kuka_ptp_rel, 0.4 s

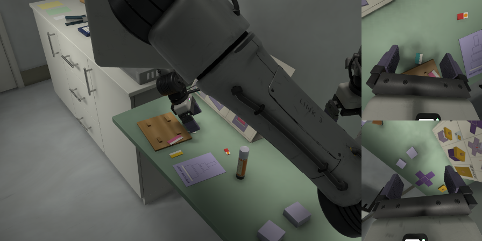R joints 49 21 -70 104 -125 92 -26, 445 -11 342, 3 15 -99, 99 16 5, 94. L joints -32 53 -52 99 -51 -36 -73, 88 341 60, 52 -3 -85, -5 -100 1, 94. Torso joints 620. Base. Camera 82 -643 825, -4 79 -62, 100 5 0

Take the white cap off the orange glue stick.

L: PTP_REL {A1 -0.04, A2 -0.11, A3 -0.02, A4 -0.37, A5 0.20, A6 -0.01, A7 -0.12}
